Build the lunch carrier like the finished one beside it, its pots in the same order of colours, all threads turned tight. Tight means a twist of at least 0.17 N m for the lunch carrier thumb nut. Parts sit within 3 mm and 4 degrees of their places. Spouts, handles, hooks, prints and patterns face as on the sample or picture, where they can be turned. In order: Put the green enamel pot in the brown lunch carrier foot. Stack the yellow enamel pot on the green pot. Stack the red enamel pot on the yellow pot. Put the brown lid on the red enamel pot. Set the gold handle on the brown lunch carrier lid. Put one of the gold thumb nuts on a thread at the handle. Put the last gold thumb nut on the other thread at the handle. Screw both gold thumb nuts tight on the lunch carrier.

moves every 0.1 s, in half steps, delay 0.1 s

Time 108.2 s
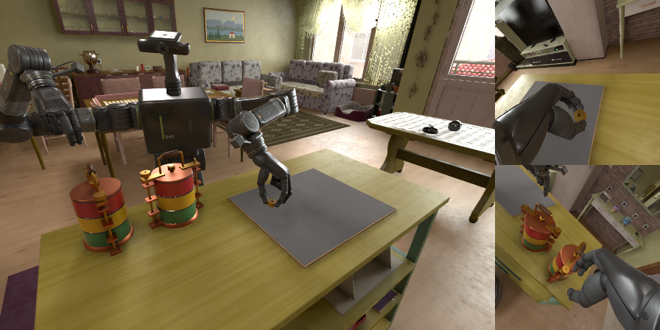C525 R378561413501600505576503435034t515522624i524572625m506571625r490540566l479539560e305563447 L514598397495598480404500527019t515471624i523438625m506437625r490457556l478458551e531548483

R580510484507462495500 L404448555
R582510485505462495500 L402448555
R582510485507460497500 L402448555e463448491
R580510486507462497500e570504452 L405448553e447422498
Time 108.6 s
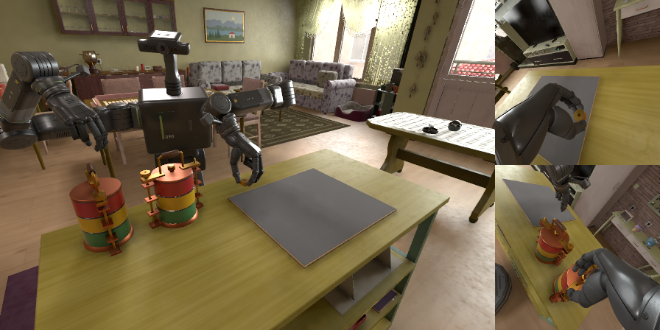C525 R395564409502599511591503458034t515522624i524572625m506571625r490540566l479539560e317564435 L494588408495598480404500527019t515471624i523438625m506437625r490457556l478458551e527541482

R580510484507462497500e574502455 L404448555e436404506
R580508486505462495500 L404448555e431408510
R582510487507462495500 L407450554e426416513
R580512484507464497500 L409452550e431434510
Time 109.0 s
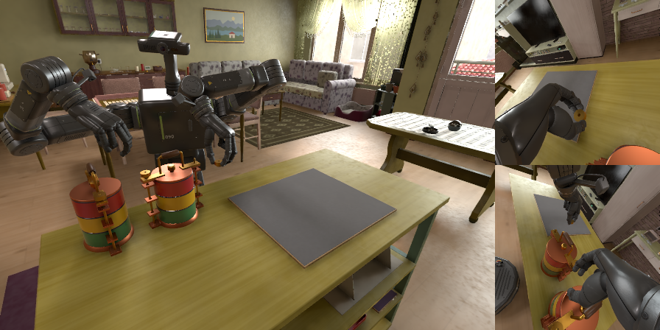C525 R411566406500599516599503485034t515522624i524572625m506571625r490540566l479539560e332565425 L475578419495598480404500527019t515471624i523438625m506437625r490457556l478458551e516524483

R570520487505468497500 L427470543e449464501
R555528490503474496500 L443488534e463484493
R536536494502484498500 L465512522
R516536499 L481526513
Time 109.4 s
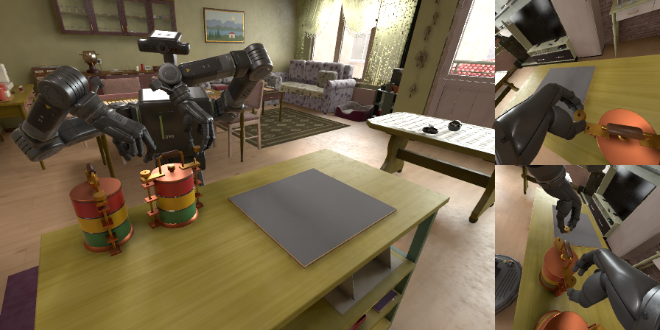C525 R425571402498598520600500508034t515522624i524572625m506571625r490540566l479539560e347566420 L459572428495598480404500527019t515471624i523438625m506437625r490457556l478458551e504514484

R506524501500498500500 L495524507
R502508502 Li499510497m500511495
R501500504
L502498502
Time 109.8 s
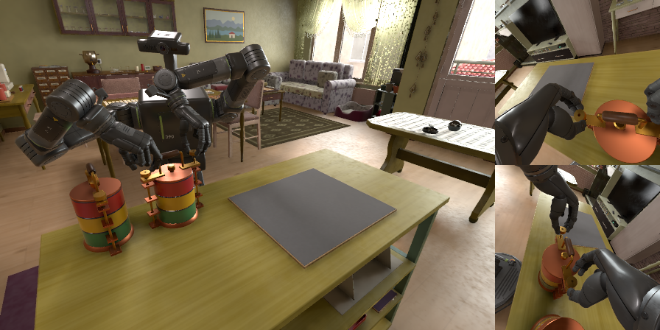C525 R428576402497598521599500512034t515522624i524572625m506571625r490540566l479539560e349569419 L456576429494598480404500527019t515471624i524438625m506437625r490457556l478458551e503515482

hold
Lt502483495i498509498m499509496
Lt501486496i498507498m499508497
R502500502 L502498502
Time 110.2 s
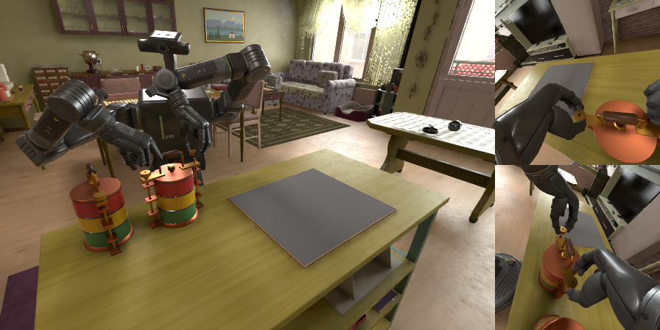C525 R428576402497598521599500512034t515522624i524572625m506571625r490540566l479539560e349569419 L456576429494598480404500527019t515471624i524438625m507437625r490457556l478458551e503515482

R501506504 L502502502502500498500
R501512504 L502506500505500497500
R500516502 L502510500505500497500
R500514502 L502512502505500497500
